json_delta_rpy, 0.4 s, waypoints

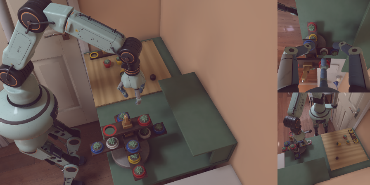R 499 -180 267, 1 0 -100, 96 -28 1, 56, tips 0 -36 146, 31 18 146, -31 18 146. Base. Camera 473 -900 1130, 4 65 -76, 99 -11 -4

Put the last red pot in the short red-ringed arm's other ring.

{"arm": {"position": {"x": -35.0, "y": 133.6, "z": -51.2}, "rotation": {"roll": 0.4, "pitch": 0.3, "yaw": 0.9}, "thumb": {"thumb_x": 0.0, "thumb_y": -0.1, "thumb_z": 0.0}, "index": {"index_x": -0.2, "index_y": -0.1, "index_z": -0.1}, "middle": {"middle_x": -0.1, "middle_y": 0.0, "middle_z": 0.0}}}
